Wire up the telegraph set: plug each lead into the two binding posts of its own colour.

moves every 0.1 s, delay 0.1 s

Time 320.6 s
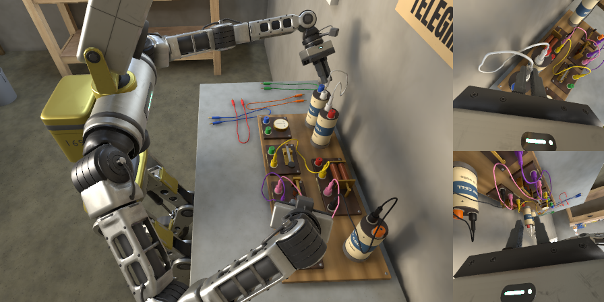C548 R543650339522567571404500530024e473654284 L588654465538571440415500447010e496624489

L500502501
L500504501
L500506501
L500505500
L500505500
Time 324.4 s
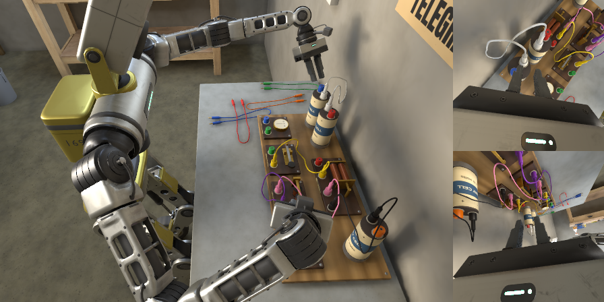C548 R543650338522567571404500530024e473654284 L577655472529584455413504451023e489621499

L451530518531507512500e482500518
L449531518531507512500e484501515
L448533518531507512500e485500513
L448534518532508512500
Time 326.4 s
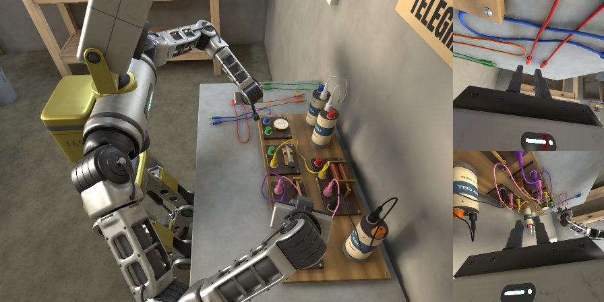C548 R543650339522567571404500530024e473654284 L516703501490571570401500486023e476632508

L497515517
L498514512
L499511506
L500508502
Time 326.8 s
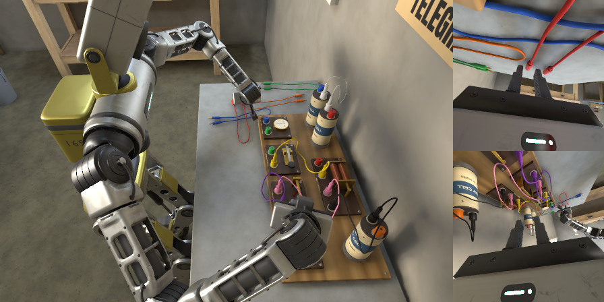C548 R543650339522567571404500530024e473654284 L515710508490571570401500485023e474634509

L501504500
hold
L500501500
L500501500500500500477
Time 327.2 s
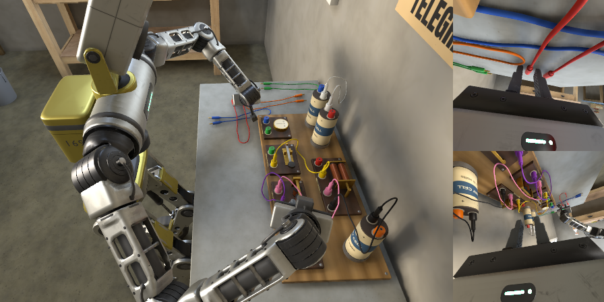C548 R543650338522567571404500530024e473654284 L515711508490571570401500485023e474634509

hold
hold
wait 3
L499488499
L499473497
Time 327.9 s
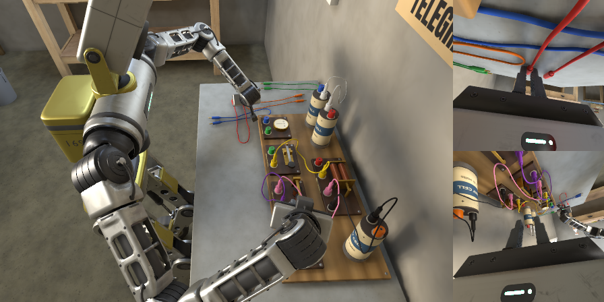C548 R543650338522567571404500530024e473654284 L515711508490571570401500485010e474634509

L499459493
L499452489
L499446485e498480505
L498442482499499499500e501473503
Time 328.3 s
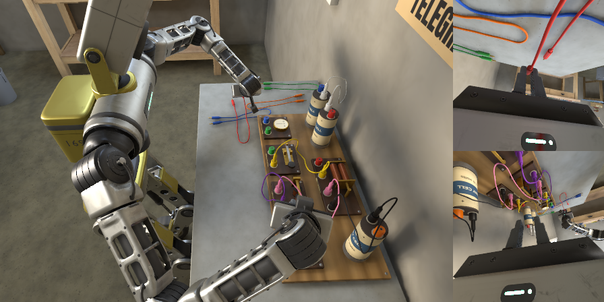C548 R543650339522567571404500530024e473654284 L515692504490571570401500486010e471626512

L497441480497499498500e502466502
Re500500500 L497442479495500497500e501461500
L497443479494500496500e498457499
L497443479494500494500e495458498
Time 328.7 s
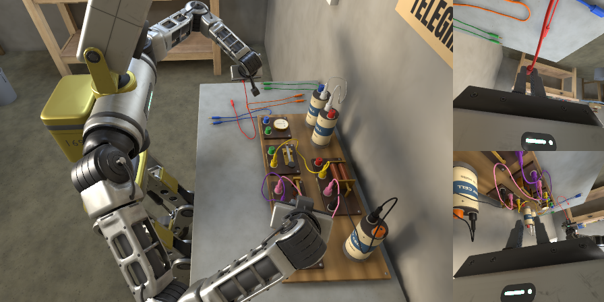C548 R543650339522567571404500530024e473654284 L514666495493575566401504486010e471610513

L498445479493501494500e493462497
L498449480492501494500e490465497
L499452481492501493500e490470496
L499454482493501493500e490474496
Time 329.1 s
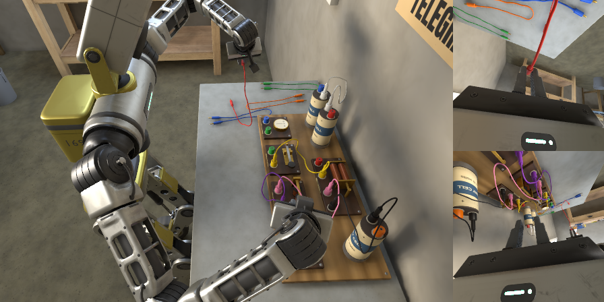C548 R543650339522567571404500530024e473654284 L513643486502582557402512486010e467594512

L498456483493501494500e488472495
L498458484493501494500e487473494
L499460485493502493500e489480495
L499463486492502493500e491486496
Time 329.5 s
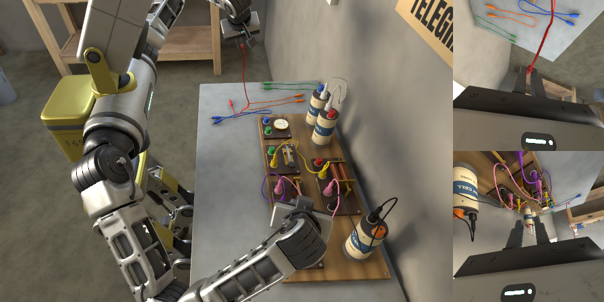C548 R543650338522567571404500530024e473654284 L512624479512587548403521486010e462584509

L499464486492501494500
L499463486493502494500
L499462485492502493500
L499461485491502492500
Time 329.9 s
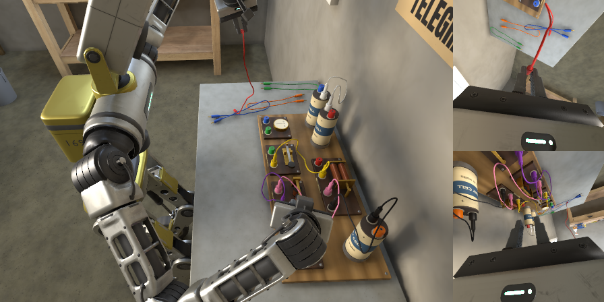C548 R543650338522567571404500530024e473654284 L512607472522590537405528486009e459579508

L499459484490502491500
L499458483489503490500e491488495
L499458483487503489500e490490497
L498458484485504489500e491493499
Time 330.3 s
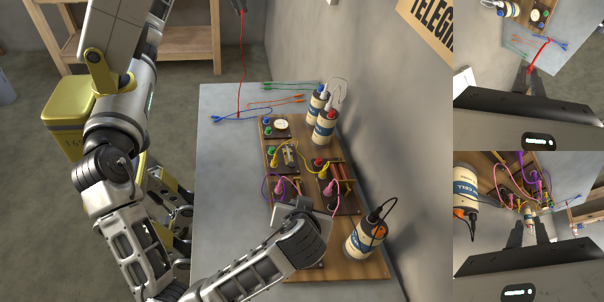C548 R543650338522567571404500530024e473654284 L511589465536591521409539484010e456574506

L499461485482505487500e491499503
L499465486481505486500e490504507
L499473489481505487500e490509510
L500481493482504489500
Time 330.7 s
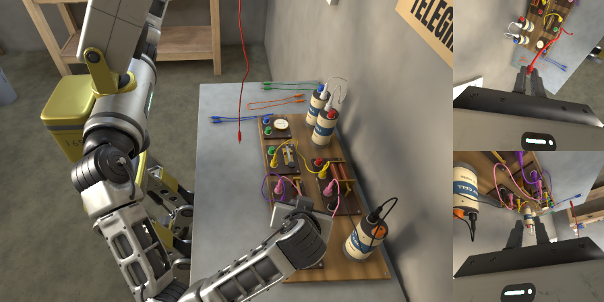C548 R543650338522567571404500530024e473654284 L511572459554584494417551478010e452575508

L500490496486503492500
L500496498490502495500
L500499499494501498500
hold
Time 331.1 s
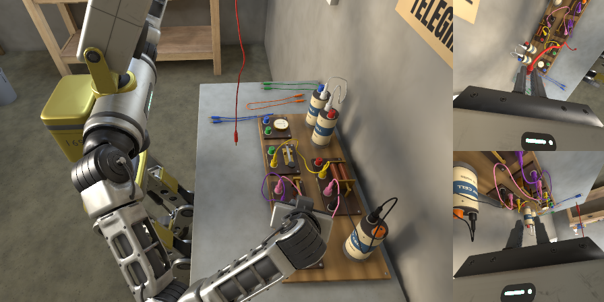C548 R543650339522567571404500530024e473654284 L511568457562575476422555471010e450580512

hold
hold
hold
hold
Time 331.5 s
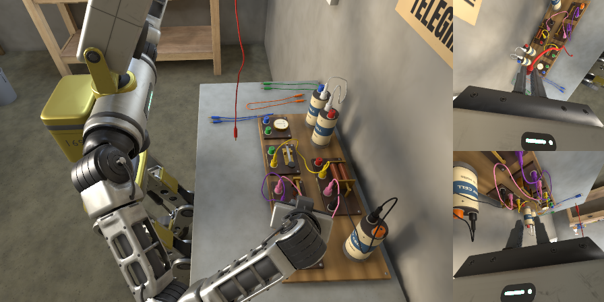C548 R543650339522567571404500530024e473654284 L511568457562575475422555471010e450580512

hold
hold
hold
hold
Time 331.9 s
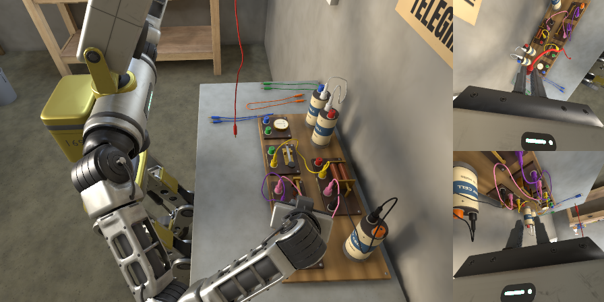C548 R543650339522567571404500530024e473654284 L511568457562575476422555471010e450580512

hold
L500500499495500501500
L500501499491499502500
L499502498490496506500
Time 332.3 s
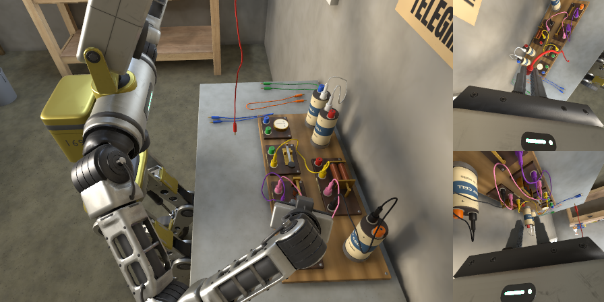C548 R543650338522567571404500530024e473654284 L511569457561574472421553468010e450581513

L498504495490494510500
L497508491491492512500
L495512488492492513500
L494516484493492514500
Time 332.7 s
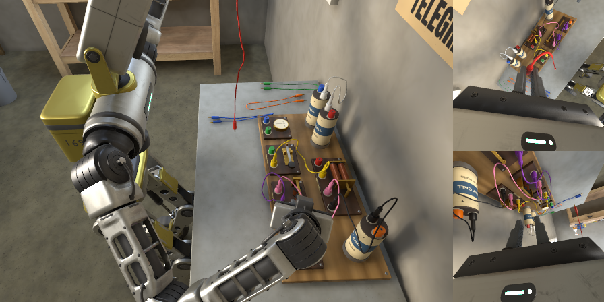C548 R543650338522567571404500530024e473654284 L510571454553578467419535453010e451580512

L493519480492492514500e502498498
L492524478489494514500e500504502
L491528477486496515500e501511506
L491535477484500515500e501519510
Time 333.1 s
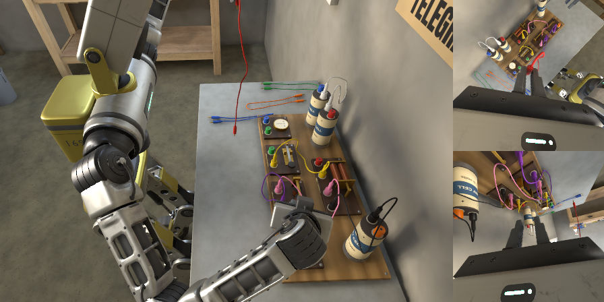C548 R543650338522567571404500530024e473654284 L506581445539583460419510442010e452582512

L491540476483504514500
L491545476485506512500
L492550477488506510500
L494554478489506509500
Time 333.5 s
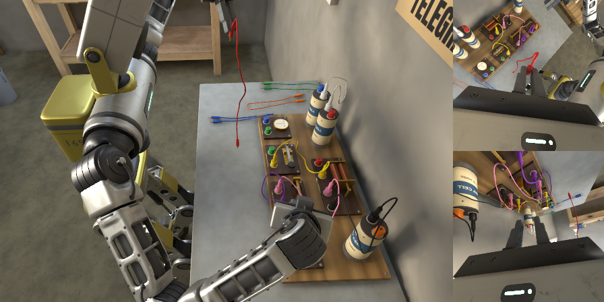C548 R543650339522567571404500530024e473654284 L503599435520577440417480447010e453593517

L496556479489506509500e498523508
L501556482488503508500e497522507
L506554486488499506500e499524505
L512555490493495501500e499518504
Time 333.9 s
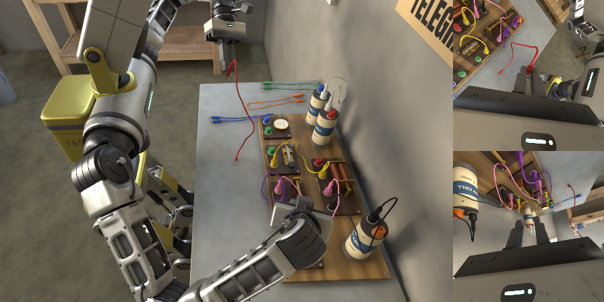C548 R543650338522567571404500530024e473654284 L502624426507567426418461458010e452604520

L517556493499491496500
L524555494502490494500
L532553494504491494500
L545546494506491493500e535495487
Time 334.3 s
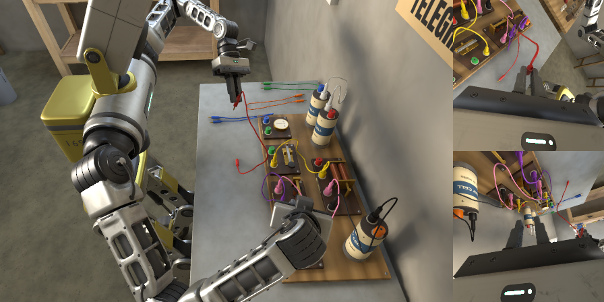C548 R543650339522567571404500530024e473654284 L510648422518564426422463449010e457608519

L557537493508490492500e546488477
L566531493509490492500e549487472
L571528493510490492500e551490464
L572526493510489491500e548493460
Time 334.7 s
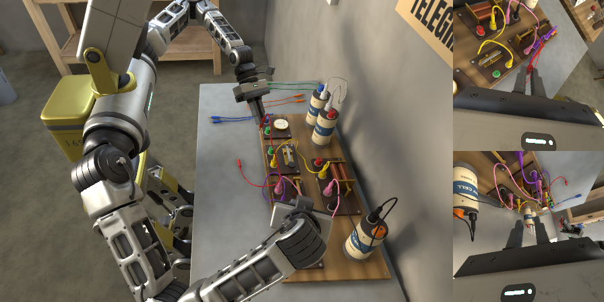C548 R543650338522567571404500530024e473654284 L535664419534570437427477436010e478604507

L572525493510489491500e543499459
L570524493509490491500e540507456
L566524494508491493500e534512457
L556525495505494495500e527519462
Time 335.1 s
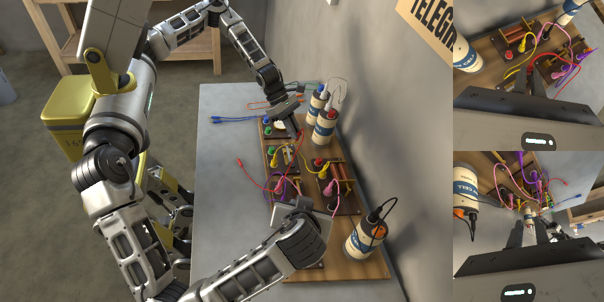C548 R543650339522567571404500530024e473654284 L564676416550572452435495424010e496606489

L544526496502496497500e520524469
L528524498501498498500e511520480
L515519500
L507510501
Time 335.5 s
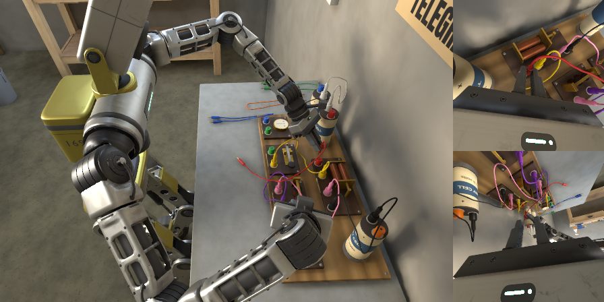C548 R543650339522567571404500530024e473654284 L580688414554572457438499421010e501616479

hold
hold
hold
hold
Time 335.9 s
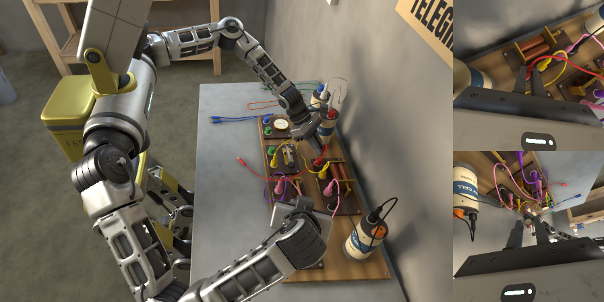C548 R543650338522567571404500530024e473654284 L581690414555572457439500421010e502616479

hold
L501501500499500497500
Re500499500 L501502499497500495500e498507505
hold
L500502500499500499500
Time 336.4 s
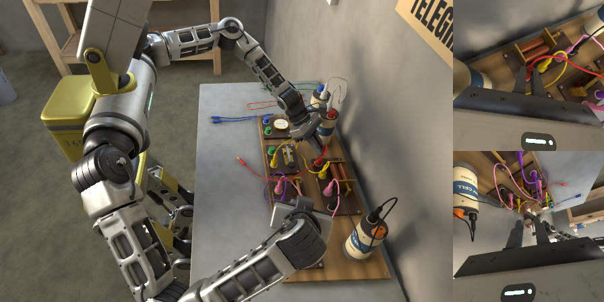C548 R543650339522567571404500530024e473654284 L581690414558568455439500421010e501618480

L500504500e499508502
L500505500e499509502
L500505500e500503499
L500504500
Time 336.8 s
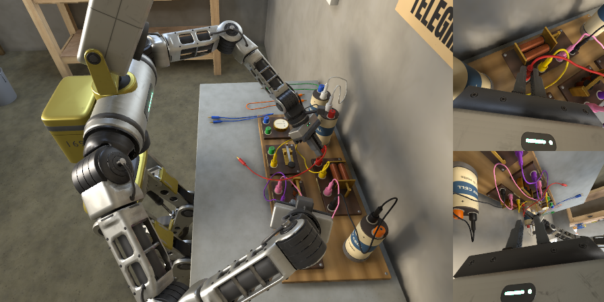C548 R543650339522567571404500530024e473654284 L581692414558568455439500421010e501620480

L499504500
L500505500
hold
L500501500
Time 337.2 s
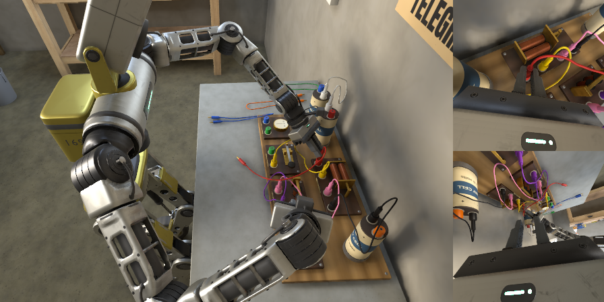C548 R543650339522567571404500530024e473654284 L581693414558568455439500421010e501621480

hold
hold
L500506500
L500510500
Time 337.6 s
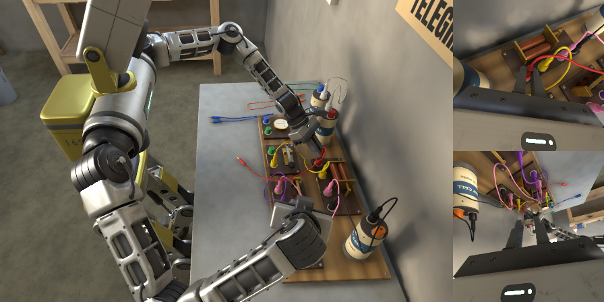C548 R543650339522567571404500530024e473654284 L581693414558568455439500421010e501621480

L499513500501500501500
L498514501
L497518501502500502500
L497520501502499503500
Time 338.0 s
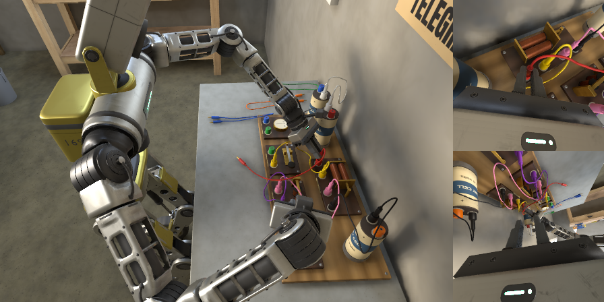C548 R543650338522567571404500530024e473654284 L581696414559567455439501421011e501624479

L496518501
L496518501503500504500
hold
hold
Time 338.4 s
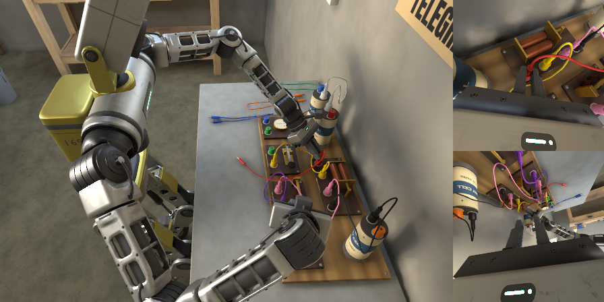C548 R542650339522567571404501530024e473654284 L581696414559567455439501421010e501624479

hold
L498511501502500503500
L499505500501500502500
L500501500501500501500
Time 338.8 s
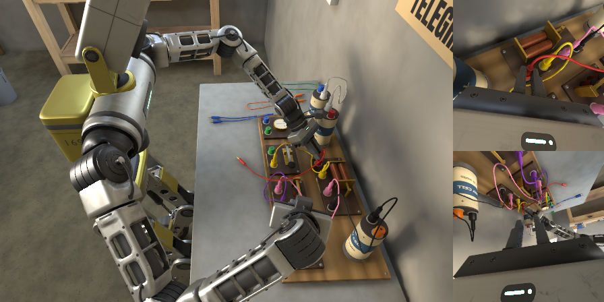C548 R543650338522567571404500530024e473654284 L581696414559567455439500421010e501624480

L500498500
L500497500
hold
hold
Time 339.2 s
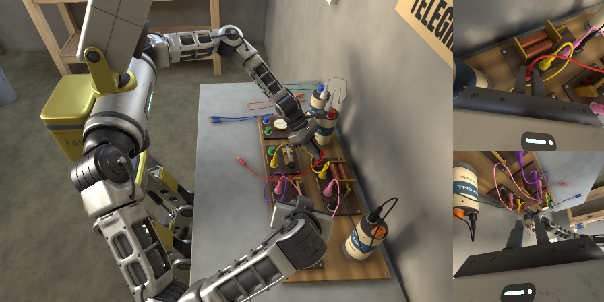C548 R543650339522567571404500530024e473654284 L581696414558568455439500421010e501623479

L500500500
hold
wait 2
L500500500500500500513
hold
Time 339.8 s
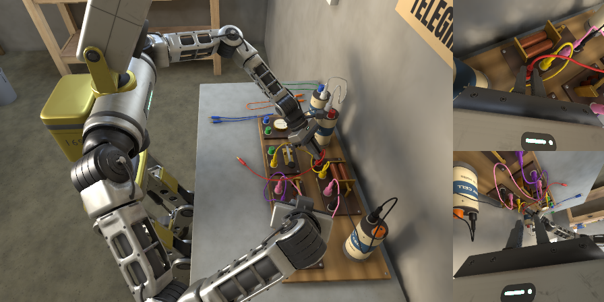C548 R543650339522567571404500530024e473654284 L581696414558568455439501421011e501623479

hold
L499500500
R499499503500499500500 L498496502
R497496509499496500500 L494487506
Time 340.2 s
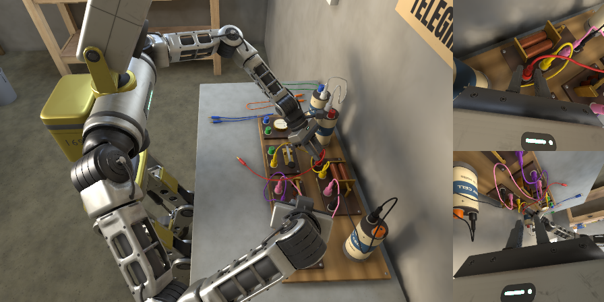C548 R543650339522567571404500529024e473654284 L580696414558568455439501421023e501623480

R494497519497492500500 L489478510498496502500
R490507532495487499500 L484473517494489507500
R487519543494483499500 L481473522491482512500
R485526549494481499500 L479477526489477515500
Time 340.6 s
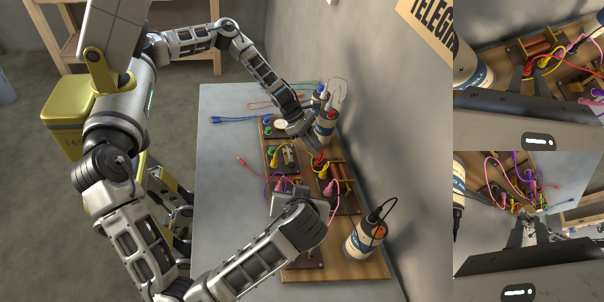C548 R540652349512570570401502515024e479655289 L575686420558569458448492415023e495618491

R483529551494481499500 L478481527487475517500e482489525
R483530552494481498500e517514530 L478485528487474518500e482489522
R483531553494482498500e518514534 L479486528487474518500e481491520
R484531552494482499500e518511535 L478487528487474518500e480494520
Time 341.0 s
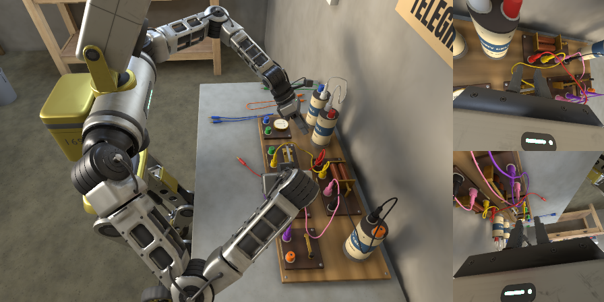C548 R532665372494577564401504485024e487660302 L566678432554577466489466407023e487614501

R484529551494482499500e517507537 L478485529487474517500e478493520
R483530551494483499500 L478486530487474517500e476494520
R484530551494483499500 L478486531487474517500e476494518
R485531548494483499500 L477486530487474517500
